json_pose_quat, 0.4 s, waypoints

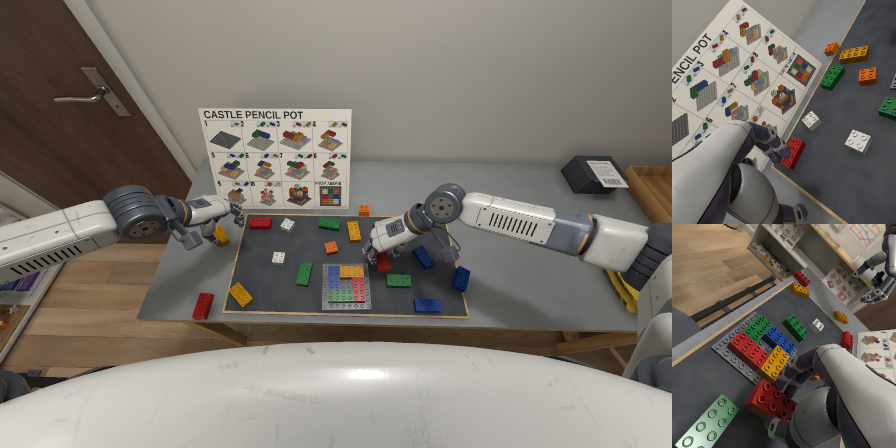R 402 -129 81, 0 -1 -100, -11 99 -1, 26, tips 16 25 124, 24 67 125, 6 66 125, -10 42 56, -22 41 51. L 451 260 141, 0 0 -100, -82 57 0, 54, tips 15 -12 125, 24 -81 126, 7 -82 125, -10 -40 66, -21 -39 59. Base. Head -1 58. Camera 119 -2 696, 53 -1 -85, -2 -100 0
{"right": {"position": [0.402, -0.129, 0.081], "rotation": [0.001, -0.057, 0.998, -0.003], "gripper": 0.026, "thumb": [0.016, 0.025, 0.124], "index": [0.024, 0.067, 0.125], "middle": [0.006, 0.066, 0.125], "ring": [-0.010, 0.042, 0.056], "little": [-0.022, 0.041, 0.051]}, "left": {"position": [0.451, 0.260, 0.141], "rotation": [0.001, 0.464, -0.886, -0.001], "gripper": 0.054, "thumb": [0.015, -0.012, 0.125], "index": [0.024, -0.081, 0.126], "middle": [0.007, -0.082, 0.125], "ring": [-0.010, -0.040, 0.066], "little": [-0.021, -0.039, 0.059]}, "base": [0.000, 0.000, 0.000], "head": [-0.020, 1.010]}

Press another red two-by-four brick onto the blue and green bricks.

{"right": {"position": [0.353, -0.036, 0.081], "rotation": [-0.001, -0.014, 1.000, 0.001], "gripper": 0.011, "thumb": [0.017, 0.047, 0.118], "index": [0.023, 0.057, 0.122], "middle": [0.006, 0.055, 0.121], "ring": [-0.010, 0.043, 0.056], "little": [-0.022, 0.042, 0.051]}, "left": {"middle": [0.007, -0.082, 0.126]}}
